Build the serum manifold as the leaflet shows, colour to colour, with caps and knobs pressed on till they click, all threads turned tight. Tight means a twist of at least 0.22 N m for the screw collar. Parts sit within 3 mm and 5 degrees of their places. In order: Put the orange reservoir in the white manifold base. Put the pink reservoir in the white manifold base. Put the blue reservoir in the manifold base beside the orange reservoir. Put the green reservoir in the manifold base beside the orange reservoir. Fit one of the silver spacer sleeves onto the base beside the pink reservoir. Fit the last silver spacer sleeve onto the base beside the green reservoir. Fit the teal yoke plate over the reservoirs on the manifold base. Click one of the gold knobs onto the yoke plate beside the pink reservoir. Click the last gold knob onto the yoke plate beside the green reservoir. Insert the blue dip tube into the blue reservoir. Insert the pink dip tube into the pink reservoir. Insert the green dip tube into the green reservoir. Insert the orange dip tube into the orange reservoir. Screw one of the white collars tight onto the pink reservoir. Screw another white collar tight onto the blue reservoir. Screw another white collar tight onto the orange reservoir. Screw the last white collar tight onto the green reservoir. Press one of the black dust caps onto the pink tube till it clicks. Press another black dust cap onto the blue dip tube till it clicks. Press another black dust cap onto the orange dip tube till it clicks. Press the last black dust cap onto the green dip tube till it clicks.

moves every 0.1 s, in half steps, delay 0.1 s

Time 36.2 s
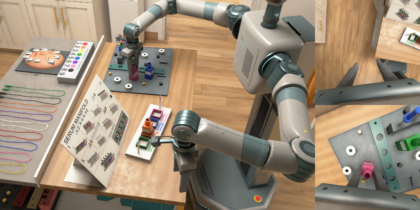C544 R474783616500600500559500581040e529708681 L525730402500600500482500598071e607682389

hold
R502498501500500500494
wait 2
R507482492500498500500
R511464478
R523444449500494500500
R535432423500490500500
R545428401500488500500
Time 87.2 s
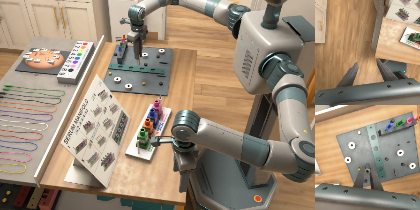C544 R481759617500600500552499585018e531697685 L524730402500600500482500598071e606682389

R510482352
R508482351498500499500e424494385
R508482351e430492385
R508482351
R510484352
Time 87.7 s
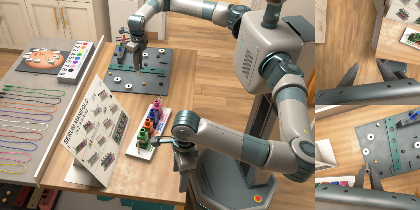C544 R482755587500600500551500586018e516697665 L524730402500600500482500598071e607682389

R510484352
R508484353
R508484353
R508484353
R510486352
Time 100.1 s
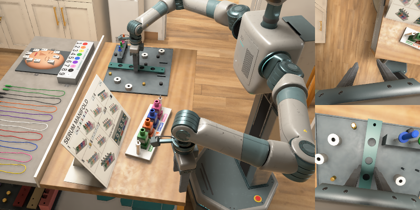C544 R477791638500600500513500599047e541707692 L524730402500600500482500598071e607682389

R510368457500486500500
R513370433500478500500
R519382409500470500500e452460459
R522396394500466500500e445460450
R524408382501462498500
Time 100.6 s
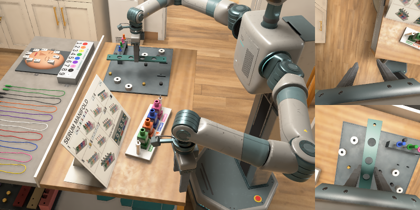C544 R479765627500600500501500600047e537699691 L524730402500600500482500598071e607682389

R526420376501460498500
R528428368500458500500
R527436364500456500500
R530444363500456500500
R529450360500454500500
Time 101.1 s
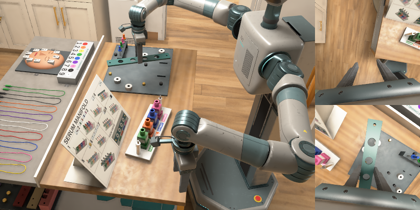C544 R483750601500600501473499596047e524693677 L524730402500600500482500598071e606682389

R529454358498454499500
R528460356498454499500e438478385
R530466356498454499500e443478378
R530470356500454500500e447480371
R530476354499452502500e454484369
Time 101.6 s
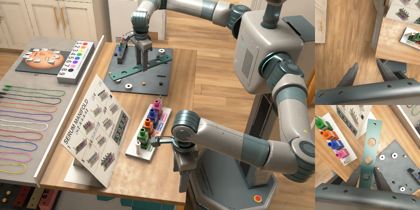C544 R488742572500600500444500583047e511688656 L524730402500600500482500598071e607682389

R528482354499452502500e460484363
R529488352498452499500
R528494354498454499500
R530502354498454499500
R530514356497454501500
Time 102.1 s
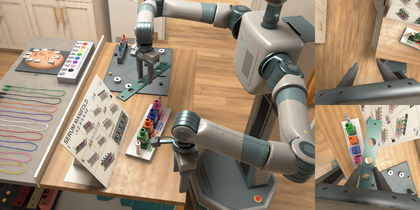C544 R493740543500600501420500561047e503685629 L524730402500600500482500598071e607682389

R530532361497454501500
R527552370499458502500
R522578400499466502500
R516598432497478501500
R509594465497488501500
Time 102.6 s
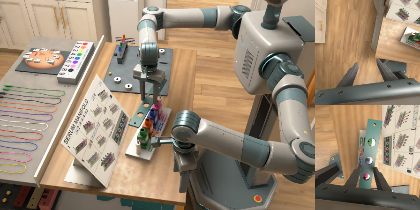C544 R497747518500600501407500537047e502689602 L525730402500600500482500598071e607682389

R504574489
R503542499
hold
R501504503500500500500
hold
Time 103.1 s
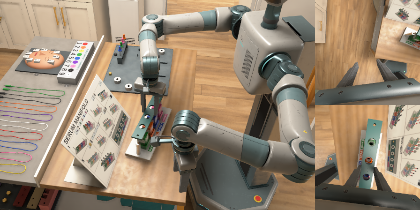C544 R498761514500600500405500532047e502697599 L524730402500600500482500598071e606682389

hold
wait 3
R503496505
hold
hold
hold
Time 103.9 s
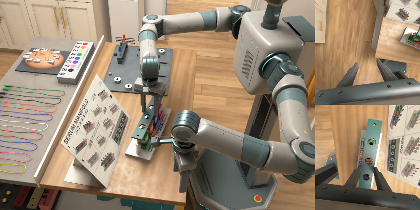C544 R498761514500600500405500532047e502698599 L525730402500600500482500598071e607682389

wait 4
R503508503
R504518501
R504526501
R504524501
R504522501
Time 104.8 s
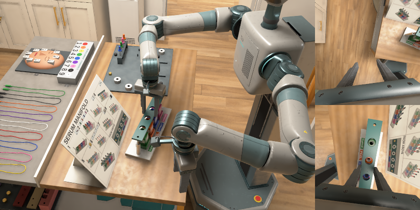C544 R498764514500600500405500532047e502699599 L525730402500600500482500598071e607682389

R501518503
R501518503
R501518503
R501518503
R503518503
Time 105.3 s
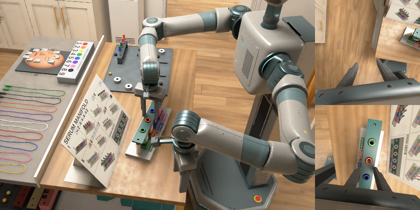C544 R498769514500600500405500532047e502702599 L525730402500600500482500598071e607682389

R503518503
R503516503
R501510503
hold
hold
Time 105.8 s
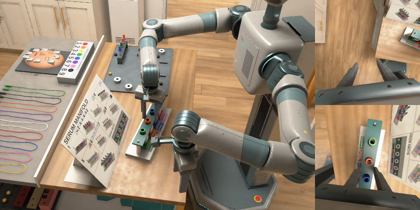C544 R499772514500600501405500532047e503704599 L525730402500600500482500598071e607682389

hold
R501500503497500501511
hold
hold
hold
R501486503500500500500
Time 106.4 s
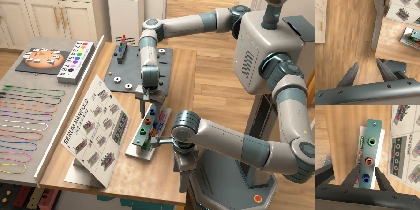C544 R498772514500600500405500532058e503704599 L524730402500600500482500598071e606682389

R502464507
R499438523500506500500
R496418551500516500500
R493420588500526500500
R489440618500536500500
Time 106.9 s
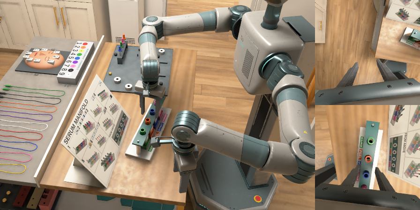C544 R498765516500600500406500535058e502700602 L524730402500600500482500598071e606682389

R487470639500540500476
R486496647500544500500
R486516647501544498500
R486530647501544498500
R487540645501544498500
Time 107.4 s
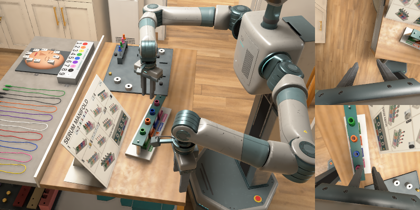C544 R495759542499600499419500558034e503697627 L524730402500600500482500598071e606682389

R487546645500544500500
R487552643500542500500
R486556641500542500500
R487558639500542500500
R487562637502542501500e559520610
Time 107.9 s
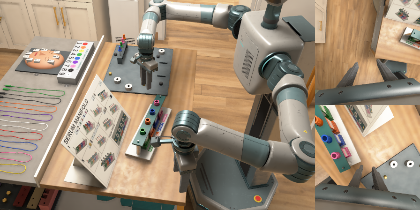C544 R492768570499600499440500580034e511703654 L525730402500600500482500598071e607682389

R486562634502540501500
R488564628500538500500
R491556613500534500500
R493544586500526500500
R497528556500516500500
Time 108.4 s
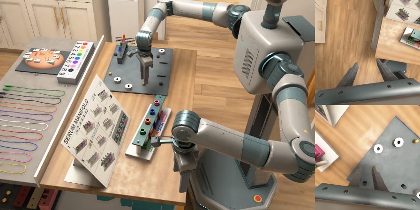C544 R490781596499600499463500593034e523707674 L525730402500600500482500598071e607682389

R499514529
hold
hold
R501498503
hold
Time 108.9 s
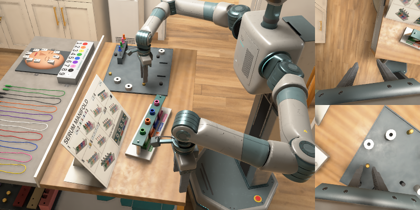C544 R489784603500600500470500595034e527708679 L524730402500600500482500598071e607682389

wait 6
R501500498
hold
hold
hold
hold
R502508501502502501500
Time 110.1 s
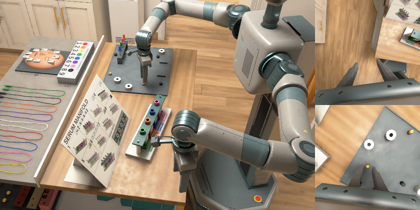C544 R489785602500600500470500595034e527708679 L524730402500600500482500598071e607682389

R500520500
R500532500
R500536500
R501534503
R504530501
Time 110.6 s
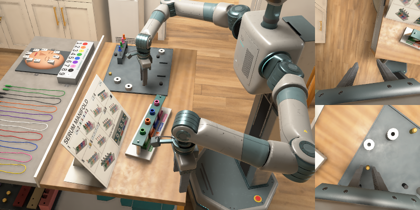C544 R489789602499600501471499596034e527710677 L524730402500600500482500598071e607682389

hold
R502510501500500500466
R501502503
R501498503
hold
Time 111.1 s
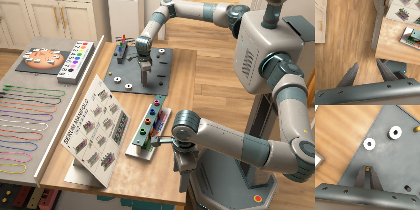C544 R489793602500600501471499596017e527712677 L525730402500600500482500598071e607682389

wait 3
R508482488
R516466471
R527444442
R537430417
R545422399
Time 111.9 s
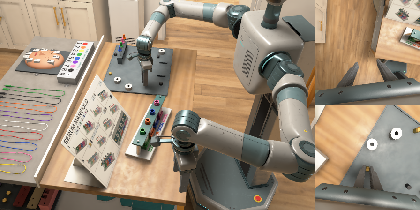C544 R491789598499600501471499596017e525711675 L524730402500600500482500598071e607682389

R550420390
R552422386498500499500e443470410
R554424385
R554424385
R554426385
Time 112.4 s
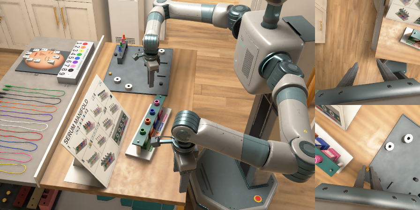C544 R499773577499600500471499596017e515706660 L524730402500600500482500598071e607682389

R553428389
R548432396
R540446416
R530460440
R519478466
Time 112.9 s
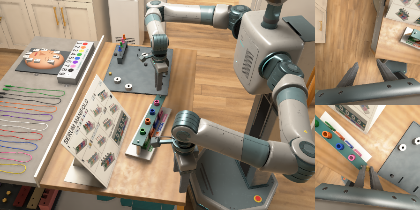C544 R508761557499600500471500596017e506700639 L525730402500600500482500598071e607682389

hold
hold
hold
hold
hold
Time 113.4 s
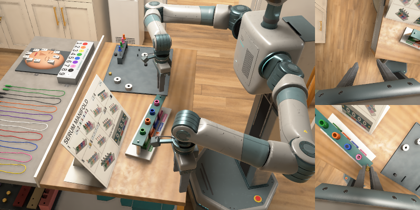C544 R511757550500600500471500596017e504698635 L524730402500600500482500598071e607682389

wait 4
R501498504
hold
hold
R503514505
R503530505
R503546505
R501550503
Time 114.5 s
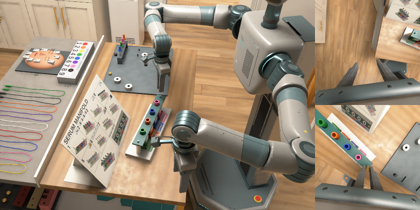C544 R511759551500600500471500596017e504699635 L525730402500600500482500598071e607682389

R501544503
R501532503
R501524503
R501520503
R503522503
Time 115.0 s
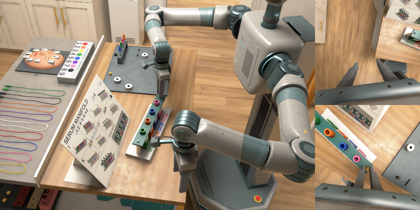C544 R511767551500600500471500596017e505705636 L525730402500600500482500598071e607682389

R501524503501500498500
R501520503
R501524504
R501526504
R501522504500500500500
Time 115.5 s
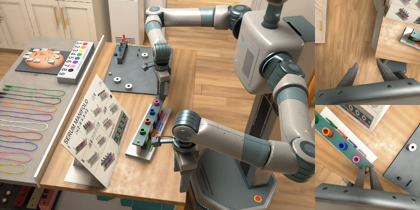C544 R511769551500600500471500596017e505706636 L525730402500600500482500598071e606682389

hold
hold
hold
R503508505
R503502505
R503500505
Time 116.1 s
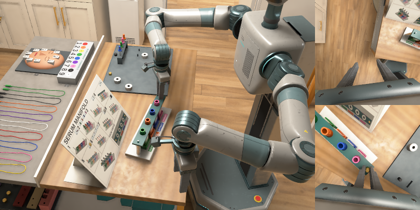C544 R511770551500600499471501596017e505707636 L525730402500600500482500598071e606682389

R503498505501500498512
hold
R501496503
R502486501
R502476501
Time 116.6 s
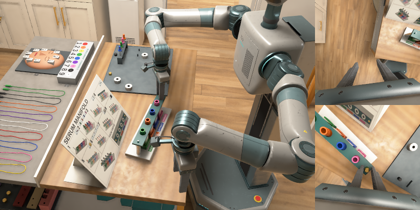C544 R511770551501600500471500596029e505707636 L524730402500600500482500598071e606682389

R504470501
R503470503
R503478503
R501486503500500500471
R501494503
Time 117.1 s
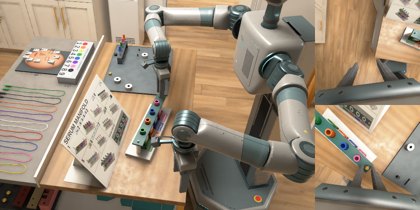C544 R511765551501600500471500596029e505704636 L525730402500600500482500598071e607682389

R501500503
R501506503
R501510503
R501514503
R501516503
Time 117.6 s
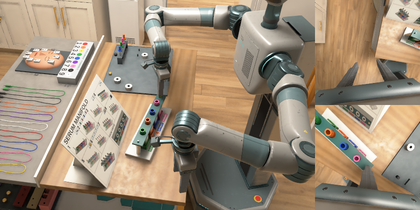C544 R511766551501600500471500596000e505704636 L525730402500600500482500598071e607682389

R501520503
R501526503
R501526503500500500500
hold
hold
hold
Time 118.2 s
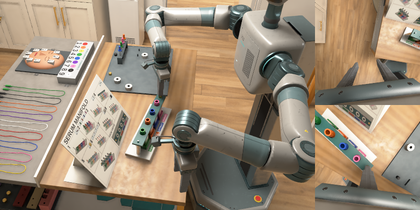C544 R511766551500600500471500596000e505705636 L525730402500600500482500598071e606682389

R503516503
R503508503
R503500503e499494496
R504494501500500500528e498490499
R504492501
R504492501
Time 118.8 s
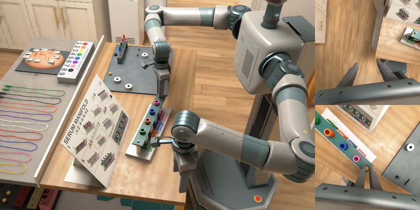C544 R511766551500600500471500596028e505704636 L524730402500600500482500598071e606682389

R503500503
R501510503
R501520503
R501522503
hold
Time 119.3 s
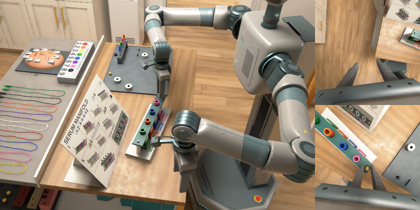C544 R511768551500600500471500596028e505704636 L525730402500600500482500598071e607682389

R501508503500500500472
R501500503
R501498504
hold
R501496504
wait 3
R501498504
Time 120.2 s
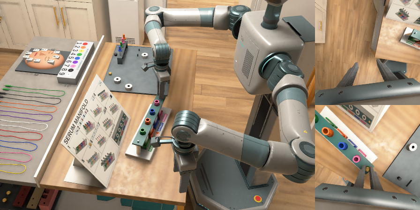C544 R511769551500600500471500596017e505705636 L525730402500600500482500598071e607682389

R501500504500500500512
hold
hold
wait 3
R501496503
R501478503
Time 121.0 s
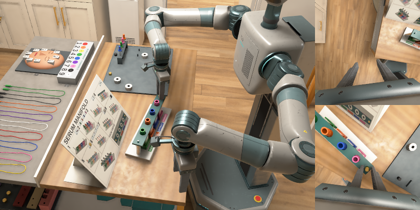C544 R511769551500600500471500596029e505706636 L524730402500600500482500598071e606682389

R495458509500502500500
R470452534500508500500
R442458563500514500500
R419478587500520500500
R407496600500524500506
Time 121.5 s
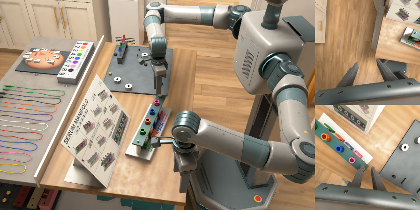C544 R505763556500600500475500597029e506702640 L525730402500600500482500598071e607682389

R403512605500526500500
R401520605499526502500
R401526605499524502500
R403528605501524503500
R402532607502524501500
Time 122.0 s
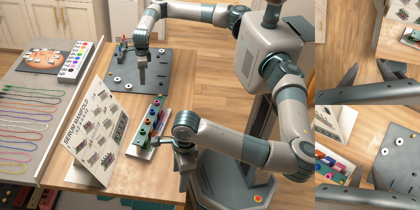C544 R486766576501600499492501600035e512702656 L525730402500600500482500598071e607682389

R402534607502524501500
R403534605499524502500e519504533
R403536603499524502500
R403536603501524503500
R403538603501524503500
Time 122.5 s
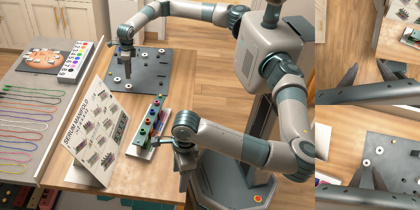C544 R466773597501600499509500600035e517704665 L524730402500600500482500598071e607682389

R403540603501526503500
R404540601501526503500
R407538598501524503500
R413536592501522503500
R432530575501516503500
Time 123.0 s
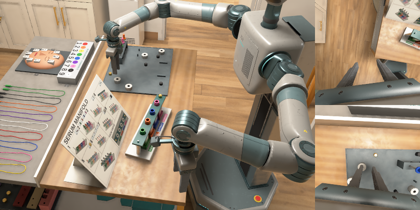C544 R447781617501600500525500597035e517706666 L524730402500600500482500598071e607682389

R451522554499512502500
R472512529
hold
R496500505501502503500
hold
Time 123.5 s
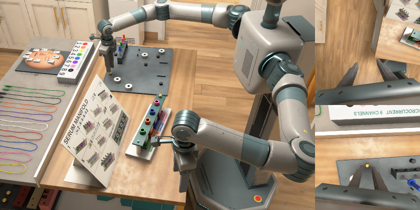C544 R439784626501600499532500595035e516708663 L524730402500600500482500598071e607682389

R502498501
hold
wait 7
R503498499
hold
hold
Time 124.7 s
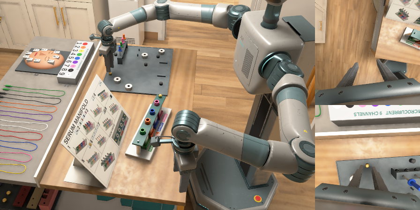C544 R439784625500600500532500595035e516708663 L524730402500600500482500598071e607682389

hold
R500508500
R498520499
R497532501
R499536502
R502534501
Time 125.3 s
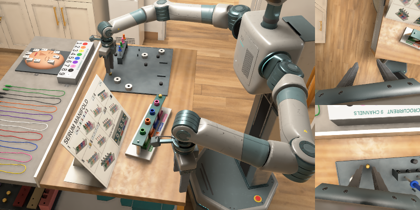C544 R439787625500600500532500595035e516709661 L525730402500600500482500598071e607682389

R504530501
R504520501
R501510503500500500465
R501502503
R502498501
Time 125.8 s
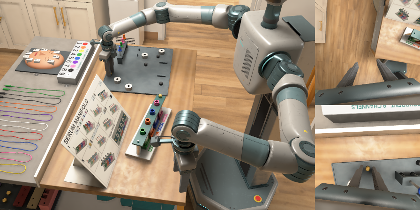C544 R439793625500600500532500595026e516712661 L525730402500600500482500598071e607682389

R502496501
hold
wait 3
R505478497
R507456492
R512426470
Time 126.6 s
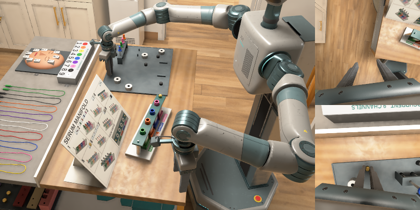C544 R439792625500600500532500595017e515712660 L524730402500600500482500598071e607682389

R520408445
R529404417
R535410398
R541424385
R543434379
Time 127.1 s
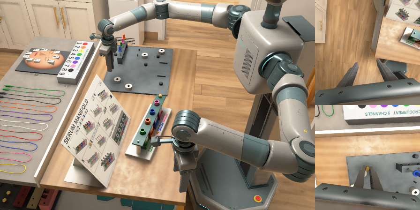C544 R442776614500600500532500595017e514705660 L525730402500600500482500598071e607682389

R544446376
R545452374
R546458370
R547462368
R547466368
